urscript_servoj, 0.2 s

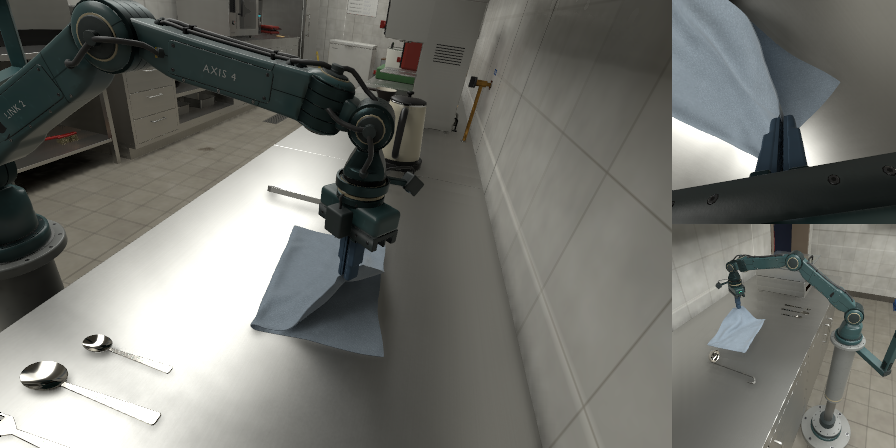R joints 39 49 56 0 74 130, 474 -382 106, 1 -1 -100, 18 -98 1, 2. Camera 216 -717 433, 48 71 -51, 86 -49 12
servoj([0.6774, 0.8574, 0.9768, 0.0028, 1.2977, 2.2763])
rq_move(249)

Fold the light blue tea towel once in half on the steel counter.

servoj([0.7060, 0.9782, 0.8747, 0.0061, 1.2515, 2.2880])
rq_move(245)
